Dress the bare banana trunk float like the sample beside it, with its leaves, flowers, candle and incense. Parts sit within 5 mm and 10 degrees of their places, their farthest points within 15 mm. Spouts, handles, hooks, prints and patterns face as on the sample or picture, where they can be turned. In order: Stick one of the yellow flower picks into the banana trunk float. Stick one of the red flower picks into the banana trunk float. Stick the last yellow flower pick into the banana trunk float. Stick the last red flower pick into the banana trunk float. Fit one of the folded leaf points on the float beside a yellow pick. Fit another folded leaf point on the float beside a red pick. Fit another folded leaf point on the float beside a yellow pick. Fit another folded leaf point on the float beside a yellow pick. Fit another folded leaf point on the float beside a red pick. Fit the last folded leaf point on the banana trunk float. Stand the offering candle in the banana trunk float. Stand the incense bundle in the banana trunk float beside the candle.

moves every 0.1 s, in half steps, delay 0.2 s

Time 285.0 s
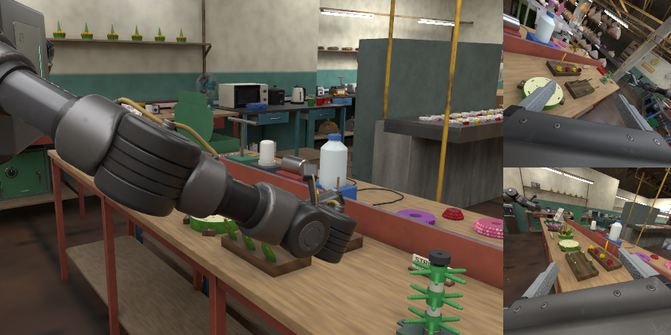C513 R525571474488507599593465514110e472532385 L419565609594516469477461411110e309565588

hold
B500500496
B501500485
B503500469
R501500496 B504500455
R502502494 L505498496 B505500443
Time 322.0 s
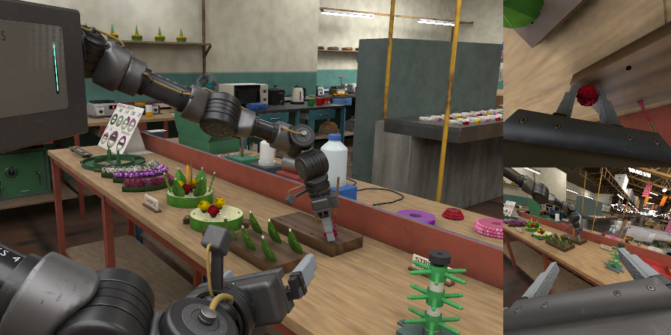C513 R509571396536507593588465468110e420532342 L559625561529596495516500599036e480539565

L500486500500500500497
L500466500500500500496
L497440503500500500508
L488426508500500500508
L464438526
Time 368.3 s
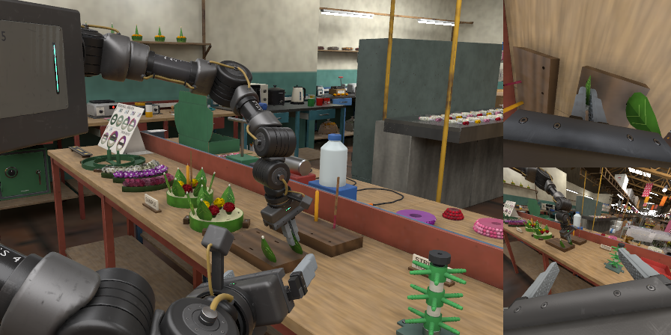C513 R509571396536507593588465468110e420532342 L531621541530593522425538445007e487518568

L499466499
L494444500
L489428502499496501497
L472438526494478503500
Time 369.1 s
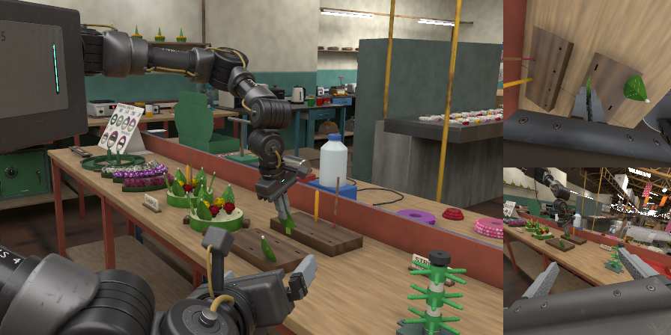C513 R509571395536507593588465468110e420532342 L522604551523595523442532425005e483508582

L436500581490438507500e459492562
L438498583494438505500e461488555
L436500581497438506500e460484554
L439500581498438504500e459490549
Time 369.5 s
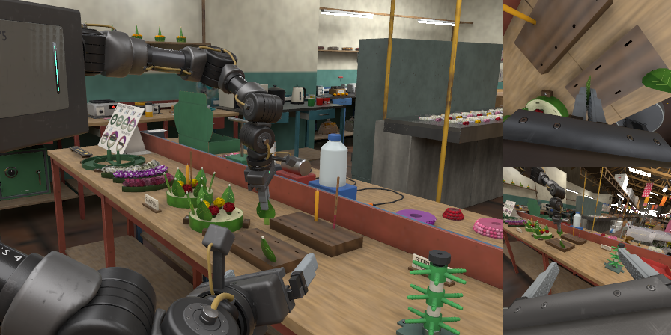C513 R509571396536507593588465468110e420532342 L508604569508597523481524405005e474506596

L438500583500438506500e453492552
L439500581501438504500
L438500580504438504500
L442502576507444504500
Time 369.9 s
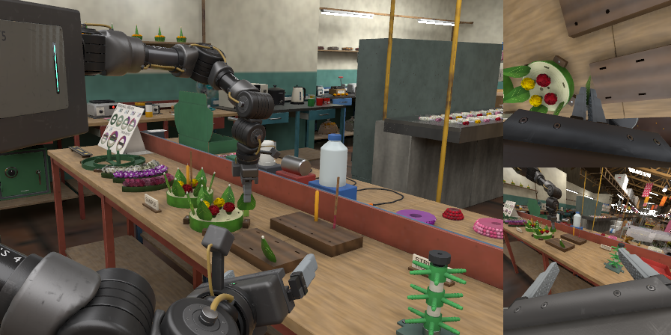C513 R509571396536507593588465468110e420532342 L495604587494597523526524406005e464505607

L451510565507450504500
L469520540506468503500
L488528517
L498520504501498501500
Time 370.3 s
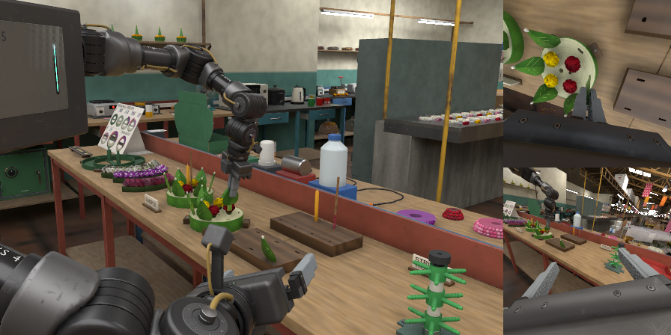C513 R509571396536507593588465468110e420532342 L484607600483596523556528422005e457506613

L500508500
hold
hold
hold
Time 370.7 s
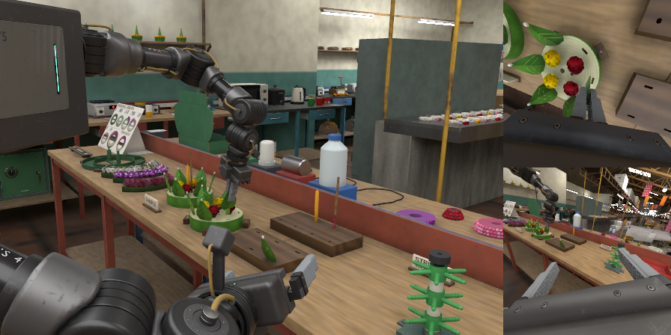C513 R510571396536507593588465468110e420532342 L484609600482596523557529423005e457507612

hold
L504510496
L506520495
L504522496
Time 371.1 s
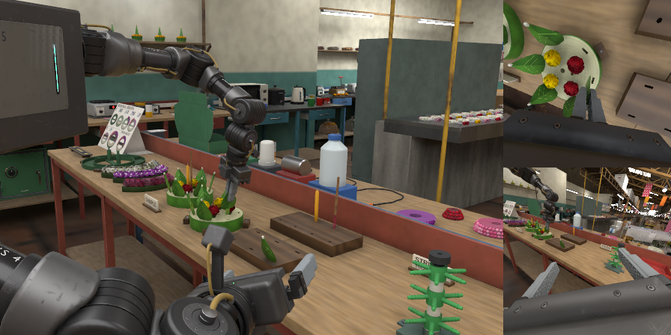C513 R509571396536507593588465468110e420532342 L484610600482596523557529423005e458507611

L501520499
L500524500
L500528500
L499532501
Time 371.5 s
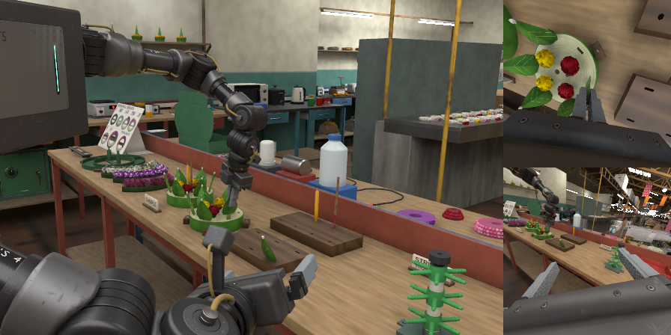C513 R509571396536507593588465468110e420532342 L485615600482596523557529423005e460510610

L499532501
L499522501
hold
L500506503
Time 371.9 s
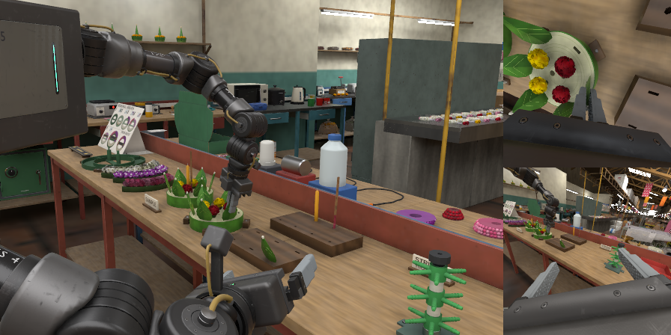C513 R509571395536507593588465468110e420532342 L485619600482595524557530423006e461512608

L500500503
L501498501
hold
hold
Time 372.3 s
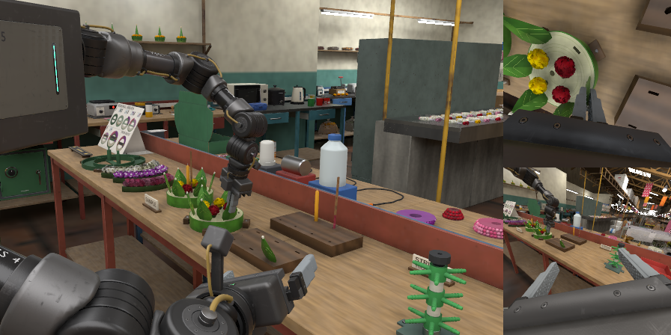C513 R509571396536507593588465468110e420532342 L485619600482596523557529423005e461512609

L500500500
L500500500501500499512
hold
hold
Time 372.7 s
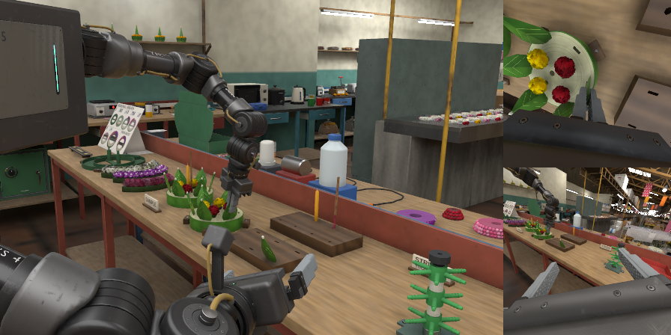C513 R509571396536507593588465468110e420532342 L485618600483596524557529423005e460512609

hold
L500496500
L502484496
L506468492
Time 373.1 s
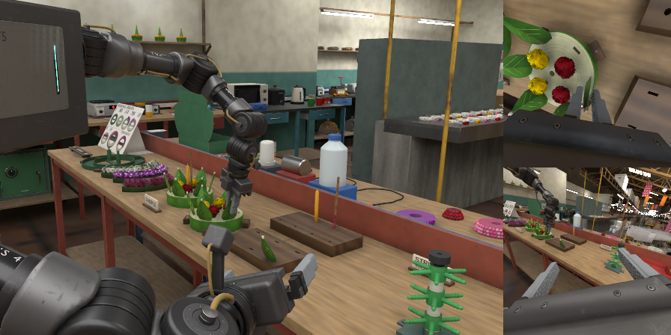C513 R509571396536507593588465468110e420532342 L485618600483596524557529423017e460511609

L510444485e497470506
L514428474497506500505e503464503
L520440448496522498500e516466491
L524466426494540497500e532474476
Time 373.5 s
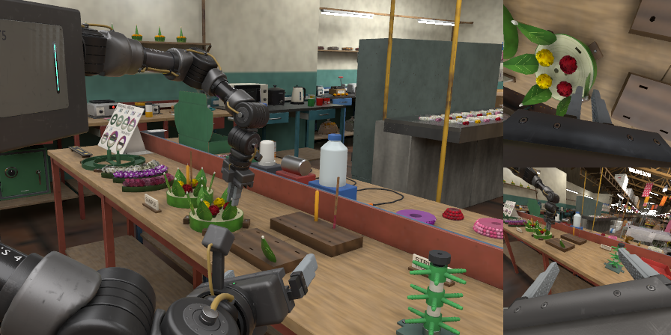C513 R509571396536507593588465468110e420532342 L488607596484596523556528422017e460506610

L527484409494554497500e540486463
L526498405494560497500e543500458
L525506403497562497500
L525506406499562496500
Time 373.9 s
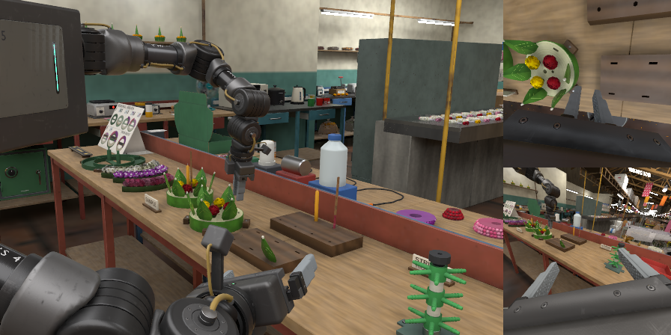C513 R510570395536507593588465468110e420532342 L493603578495597523524524406022e468502603

L526502405499560496500
L525504403502560496500
L525504403506560495500
L525504403507560496500
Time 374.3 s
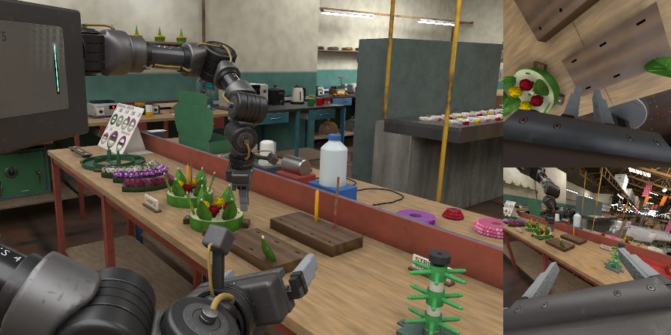C513 R509571396536507593588465468110e420532342 L499604558509597523480524405022e478504590

L525504403510560496500e546504411
L526504405512560495500e542500404
L523504410512556495500e536490401
L521504420512550495500e529488408
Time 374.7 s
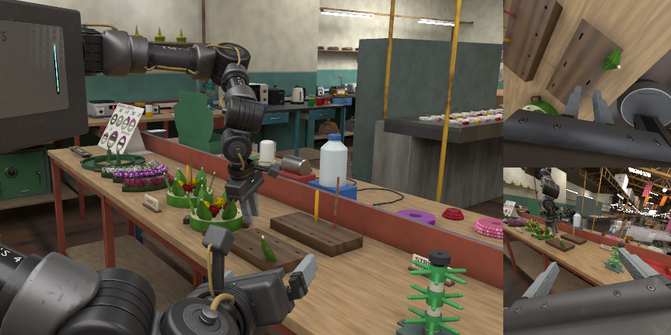C513 R509571396536507593588465468110e420532342 L504605536522595523441532426022e488505570

L519514453509532497500e516500444
L515522484504514499500
L507518499
hold
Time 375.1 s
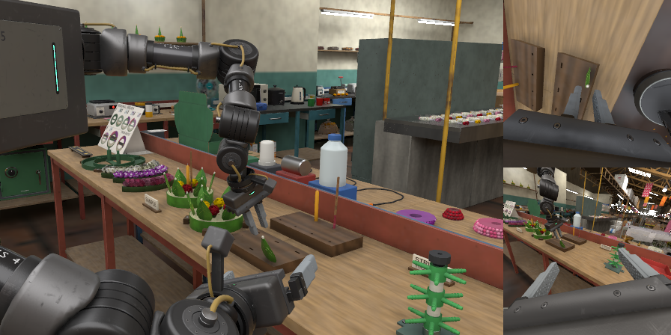C513 R509571395536507593588465468110e420532342 L508608525530593523425538445022e492505556

hold
hold
hold
hold
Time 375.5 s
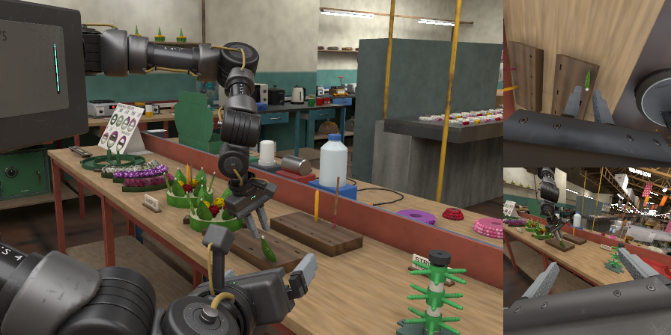C513 R509571396536507593588465468110e420532342 L509608525531593522425538445022e492506556

L506514503
L510528507
L514540512
L517546512500502500497
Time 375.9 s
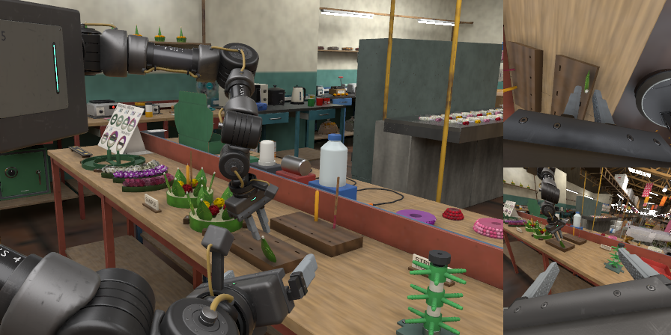C513 R509571396536507593588465468110e420532342 L510611526530593523425538445022e492508557

L512542510
L510532507
L505518506499500499497
hold
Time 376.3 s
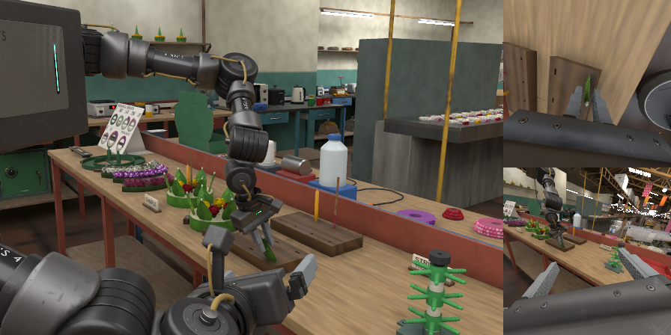C513 R509571396536507593588465468110e420532342 L513620528530593522425538446019e491514557

L499500501500500500497
hold
L500498500500500500497
hold
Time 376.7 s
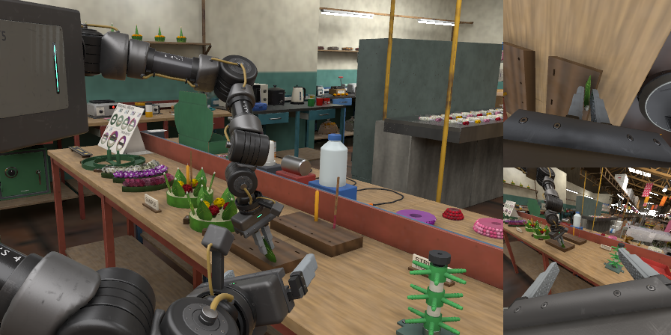C513 R509571396536507593588465468110e420532342 L513621528531593522425538446013e491514558

L500500500500500500497
hold
L500500500
L500498500
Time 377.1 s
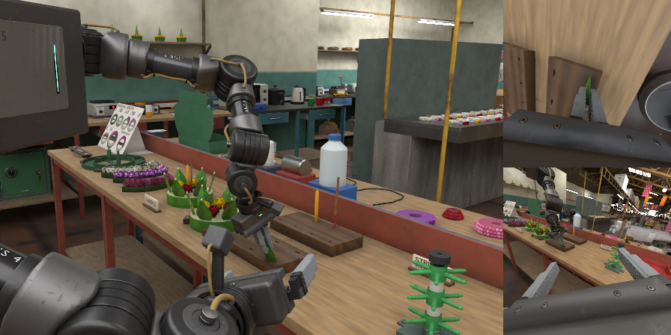C513 R509571396536507593588465468110e420532342 L513621528531593522425538446007e491514558

L499484499
L496464498
L496440498500498500500
L493426504497494500497
L489438526490476501500
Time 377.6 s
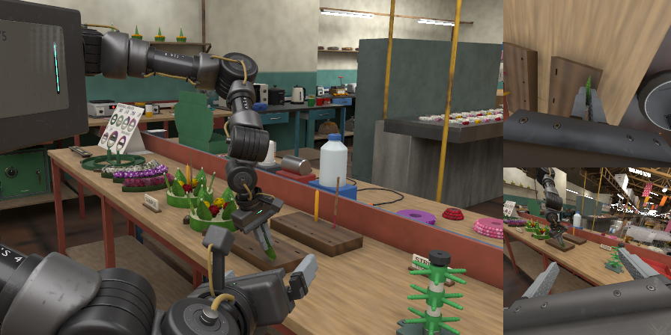C513 R509571396536507593588465468110e420532342 L512616528531593522425538446006e491510559

L485464555483456502500e480470573
L485486572480444502507e473480582
L484498577480440502500
L484502577481440504500
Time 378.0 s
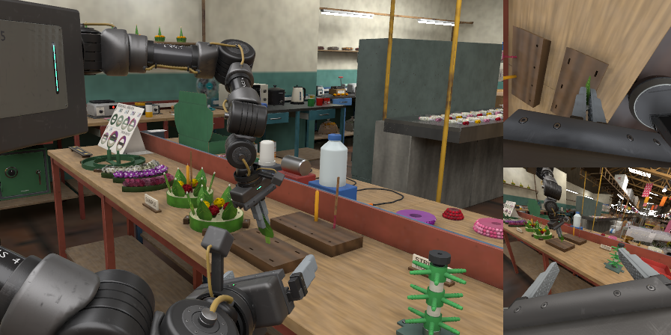C513 R509571395536507593588465468110e420532342 L510604535525595520440531427005e487502573

L484500577481438504500
L484500577484436504500
L483500576486438505500
L482500577487438507500
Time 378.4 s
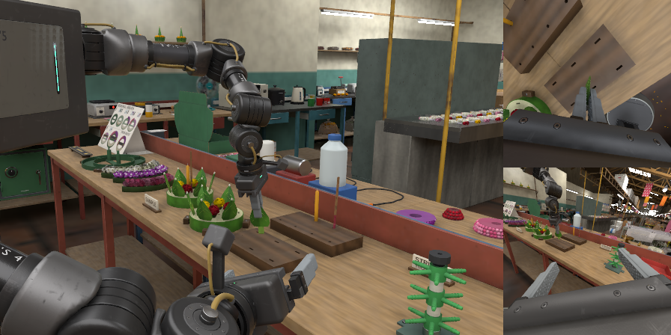C513 R509571396536507593588465468110e420532342 L506604553514598515480518404005e478503591

L483500579490438507500
L484500577493438507500
L483500576494436508500
L485498574495436510500
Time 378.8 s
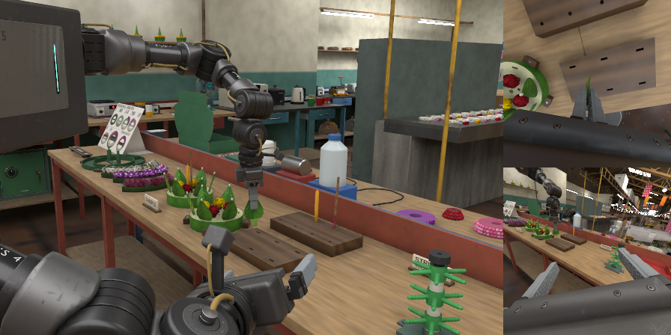C513 R509571396536507593588465468110e420532342 L503605569503599511526510404005e468503603

L484498577495436510500e469492529
L484500577498438510500
L483500576501438510500
L483500576504438513500
